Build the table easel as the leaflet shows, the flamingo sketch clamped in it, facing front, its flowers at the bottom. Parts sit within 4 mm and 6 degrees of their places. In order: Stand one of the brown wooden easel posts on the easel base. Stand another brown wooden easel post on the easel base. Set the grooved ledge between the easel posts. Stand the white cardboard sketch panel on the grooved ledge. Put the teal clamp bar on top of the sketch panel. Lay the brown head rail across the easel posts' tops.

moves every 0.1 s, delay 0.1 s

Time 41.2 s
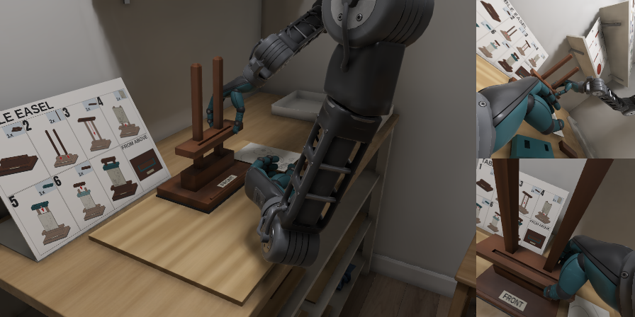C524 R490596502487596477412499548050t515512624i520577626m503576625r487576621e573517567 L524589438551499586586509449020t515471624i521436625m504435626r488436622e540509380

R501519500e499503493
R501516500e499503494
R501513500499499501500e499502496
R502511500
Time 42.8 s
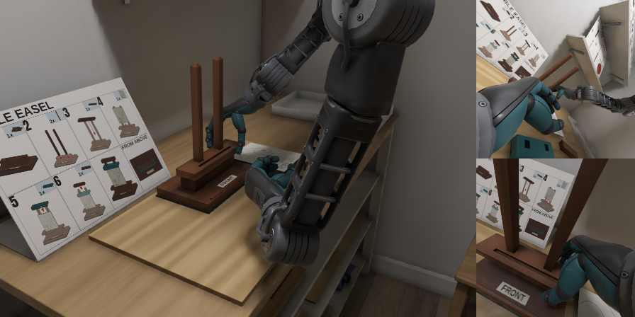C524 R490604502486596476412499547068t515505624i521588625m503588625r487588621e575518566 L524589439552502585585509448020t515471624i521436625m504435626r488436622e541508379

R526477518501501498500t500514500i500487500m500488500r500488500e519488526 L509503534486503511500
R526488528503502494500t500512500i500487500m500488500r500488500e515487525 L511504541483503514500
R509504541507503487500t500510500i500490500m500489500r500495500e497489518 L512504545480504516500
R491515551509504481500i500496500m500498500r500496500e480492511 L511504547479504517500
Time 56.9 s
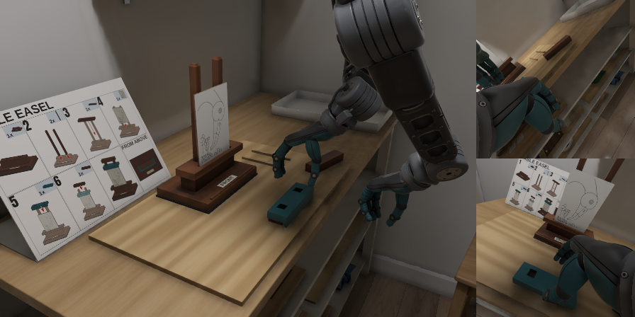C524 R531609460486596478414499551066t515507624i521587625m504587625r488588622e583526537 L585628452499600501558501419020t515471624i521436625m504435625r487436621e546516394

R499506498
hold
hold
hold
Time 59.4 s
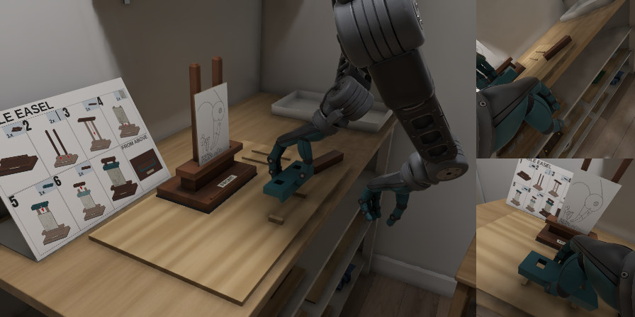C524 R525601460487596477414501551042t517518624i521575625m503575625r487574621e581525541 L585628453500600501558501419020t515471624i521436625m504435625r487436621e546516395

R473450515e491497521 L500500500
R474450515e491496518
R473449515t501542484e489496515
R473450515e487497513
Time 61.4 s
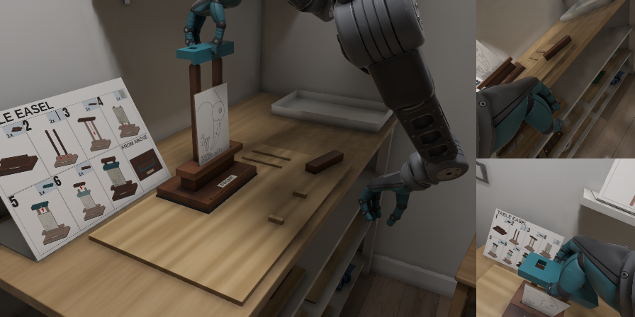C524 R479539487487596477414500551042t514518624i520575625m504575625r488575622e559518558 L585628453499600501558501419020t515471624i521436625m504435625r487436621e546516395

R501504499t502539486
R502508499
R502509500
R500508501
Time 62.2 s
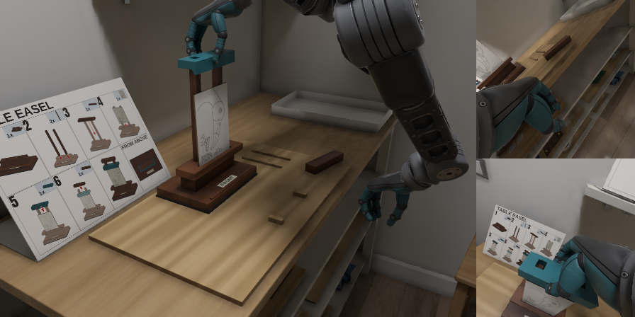C524 R480544487487596477414500551042t514518624i520575625m504575625r488575622e561519558 L585628453500600501558501419020t515471624i521436625m504435625r487436621e546516395

R500500500
hold
R500501500
R500509500500500501500
R500518500t503539486i500477494m500488497
R501523500e504500502
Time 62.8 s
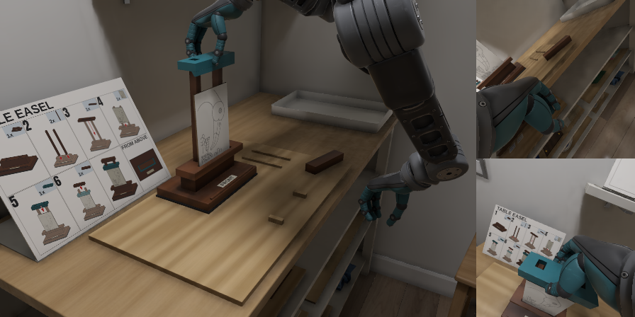C524 R480547487486596477414500551042t514518624i520575625m504575625r488575622e562519558 L585628452499600501558501419020t515471624i521436625m504435625r487436621e546516395

R500522499e503500502
R500518500e503501501
R500515500
R500511500
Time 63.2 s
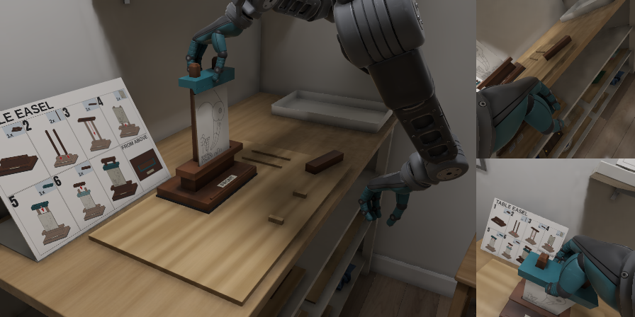C524 R480556487486596477414499551042t515518624i521575625m504575625r488575622e564519558 L585628453499600501558501419020t515471624i521436625m504435625r487436621e546516395

R500508500
R501505500
Rt502530492i499483496m500491498r500495499
Rt500510498i500494499m500497499r500498500
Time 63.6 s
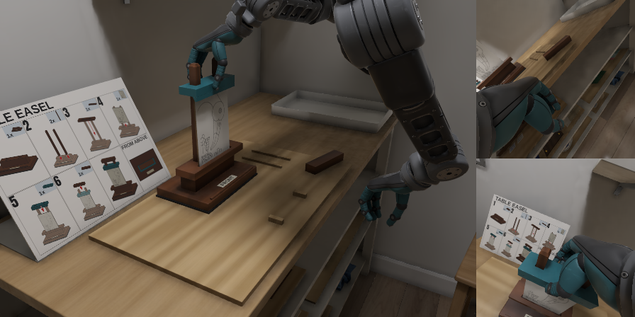C524 R480559487486596477414499551042t515518624i521575625m504575625r488575622e564519558 L585628453499600501558501419020t515471624i521436625m504435625r487436621e546516395

R500500500t500499500i500501500m500501500r500501500
Rt500497500i500503500m500503500r500504500
Rt500496500i500505500m500505500r500506500
Rt500491500i500511500m500510500r500509500
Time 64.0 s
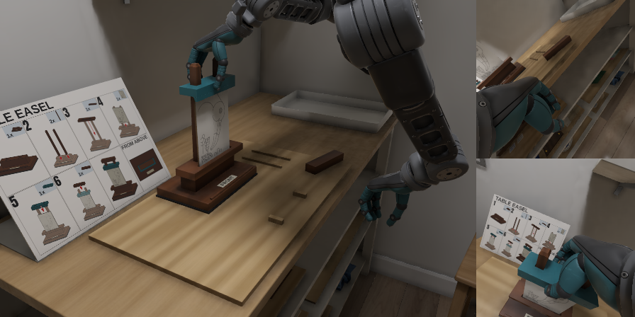C524 R480559487486596477414500551048t515515624i521577625m504577625r487578622e564520558 L585628452499600501558501419020t515471624i521436625m504435625r487436621e546516395

Rt500494500i500507500m500506500r500505500
Rt500498500i500502500m500502500
R500493500
R501479499
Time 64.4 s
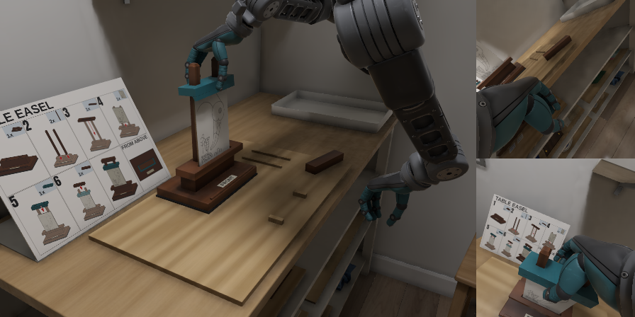C524 R480559487486596477414499551061t515509624i521585626m504584625r487584622e564519558 L585628453499600501558501419020t515471624i521436625m504435625r487436621e546516395

R509473495t500501500i500499500
R524479486e504502496
R540489483500501500500t500503500m500499500r500497500e514504496
R551496490500502500500t501514499i500494499m500496499e526504501
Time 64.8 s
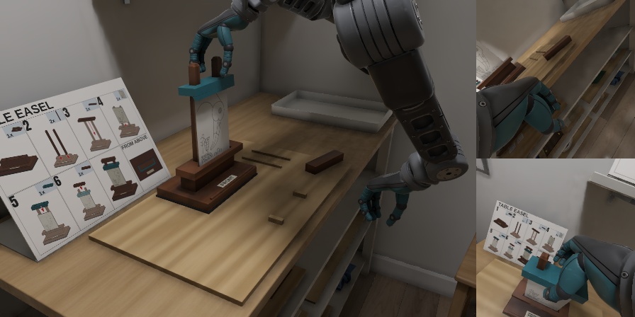C524 R487549483485596477414499551059t515510624i521583626m504584626r487584622e567520557 L585628452500600501558501419020t515471624i521436625m504435625r487436621e546516395

R556501504500504500500t500505500i500497500m500498500e535501511
R554503519500506500500t501515498i500490499m500494499e540496521
R552506528500506499500t500495500i500501500m500499500e543490528
R550511532500506499500e543485531
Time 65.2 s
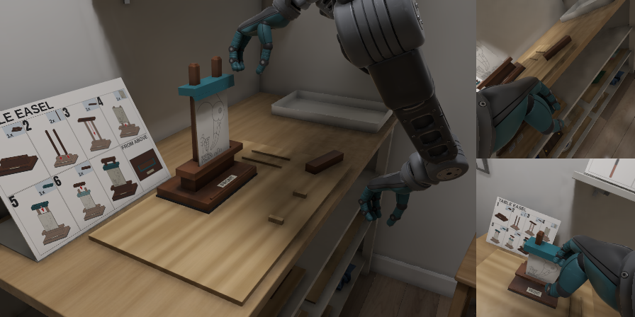C524 R510550487484596478418499557040t516523624i521576625m504579625r487581622e584519565 L585628452500600501558501419020t515471624i521436625m504435625r487436621e546516395

R548517532500507500500e542480531
R546523530500507500500e539477528
R544529528501506499500e535476524
R541535526501505499500e529478520
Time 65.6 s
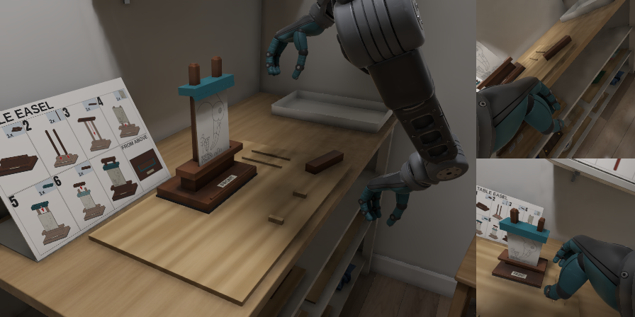C524 R531558500482596479424500565051t515514624i521580625m504580625r487581622e601509577 L585628452500600501558501419020t515471624i521436625m504435625r487436621e546515395

R538539525500505500500e524480516
R536542524500505500500e519484511
R534544523500505500500e514488507
R533545521500504500500e511492503
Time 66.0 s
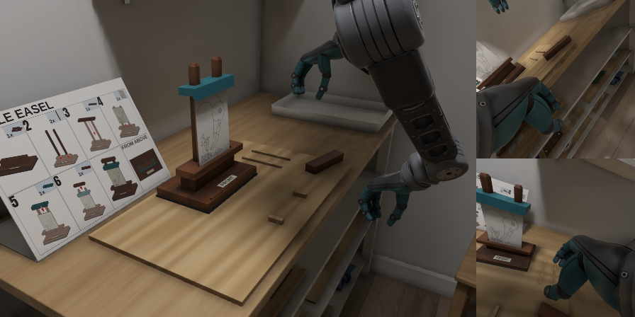C524 R547576511481596481429500570051t515514624i521580625m504580625r487581622e610502583 L585628453500600501558501419020t515471624i521436625m504435625r487436621e546516394

R532545520500504500500e509496500
R530545519500504500500e506500496
R524544516500504499500e502505493
R515541509500503499500e497510489
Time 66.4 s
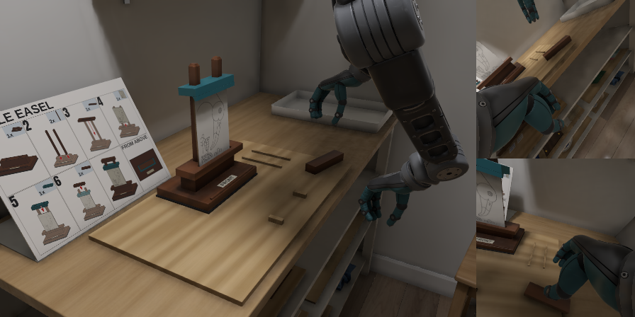C524 R561596519479596482433500575051t515514624i521580625m504580625r487581622e612502581 L585628452500600501558501419020t515471624i521436625m504435625r487436621e546516394

R506536503
R500529499
R497520498
R497511498
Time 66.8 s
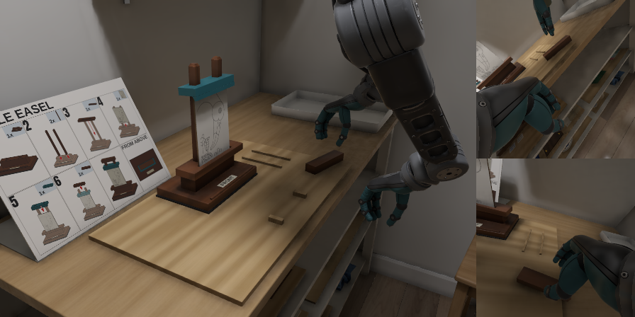C524 R563610520479596482435500576051t515514624i521580625m504580625r487581622e610507576 L585628453500600501558501419020t515471624i521436625m504435625r487436621e546515395

R499504499
hold
hold
R498508499500499500500
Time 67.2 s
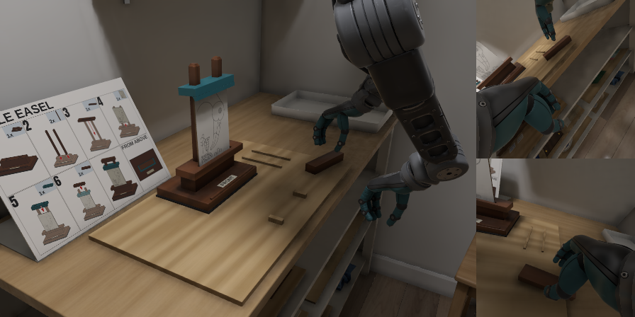C524 R563612520480596482435500576051t515514624i521580625m504580625r487581622e610507575 L585628453499600501558501419020t515471624i521436625m504435625r487436621e546515395

R496516498500498500500
R495518497500498500500
R496517497500498500500t500506500i500494500m500495500r500494500
R496517498501497500500t500512500i500488500m500488500r500488500
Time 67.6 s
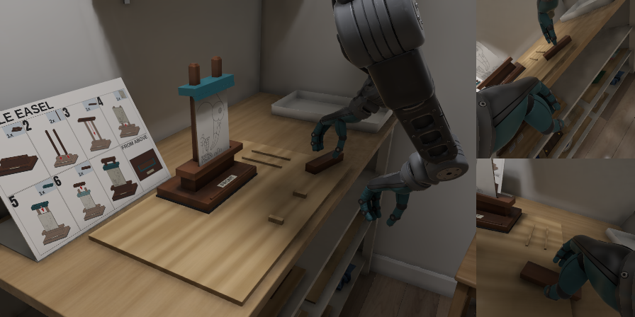C524 R561618519480596482433500574051t515514624i521580625m504580625r487581622e607511571 L585628452499600501558501419020t515471624i521436625m504435625r487436621e546515395

R496515498t500512500i500488500m500488500r500488500e491508493
R498509498500499500500t500510500i500489500m500488500r500488500
Rt500498500i500501500m501500500r500494500
Rt501514496i500494498m500497498r500497499
